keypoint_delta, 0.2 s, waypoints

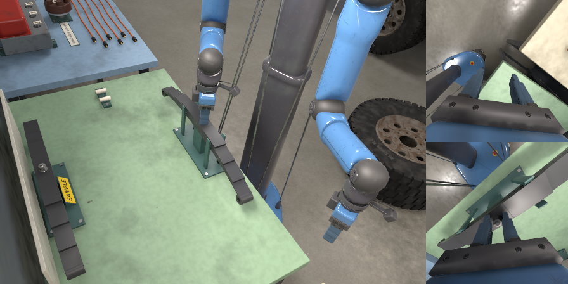R 50 778 875, 0 100 0, 4 0 -100, 25. L 406 783 480, 1 100 0, -59 0 -81, 58. Base. Camera 1775, 7 71 70, 99 -10 0

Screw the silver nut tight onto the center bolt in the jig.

R500499500480501495520501506 L501500500499501502499501502 B500500500
